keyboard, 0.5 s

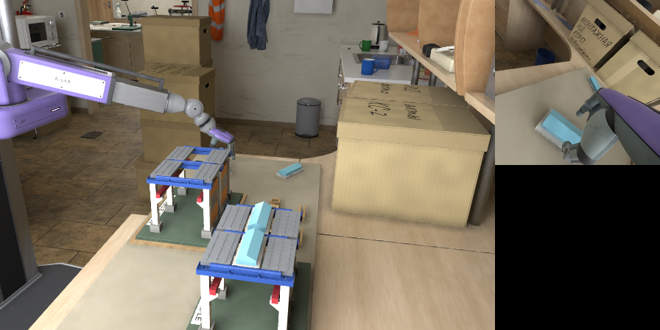R -76 610 1549, 2 100 0, 100 -2 8, 30, tips 15 14 122, 15 81 123, 7 37 87, -8 31 78, -18 32 70. Base. Camera 673, 1 38 92, 100 -2 0

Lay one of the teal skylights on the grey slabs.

> d1 f26 x4 thumb 0 3 0 index 0 -5 0
